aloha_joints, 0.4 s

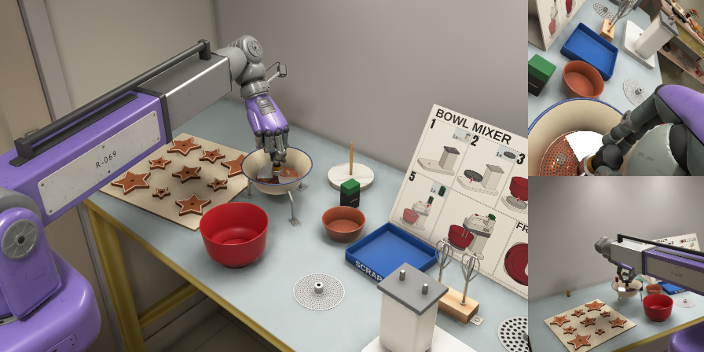R joints -13 90 184 -32 -108 116, 676 40 990, -1 1 -100, -32 -95 0, 19, tips 15 30 121, 24 64 123, 6 64 122, -8 29 71, -17 30 62. Torso joints 698. Base. Camera -107 -759 1683, 57 61 -56, 71 -71 -5
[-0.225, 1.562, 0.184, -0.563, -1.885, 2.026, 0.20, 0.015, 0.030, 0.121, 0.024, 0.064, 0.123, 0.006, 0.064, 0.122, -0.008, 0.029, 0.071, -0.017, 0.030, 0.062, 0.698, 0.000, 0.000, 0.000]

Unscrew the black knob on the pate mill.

[-0.221, 1.561, 0.089, -0.612, -1.368, 1.311, 0.04, 0.017, 0.048, 0.114, 0.022, 0.054, 0.120, 0.006, 0.054, 0.118, -0.008, 0.028, 0.065, -0.016, 0.031, 0.058, 0.698, 0.000, 0.000, 0.000]
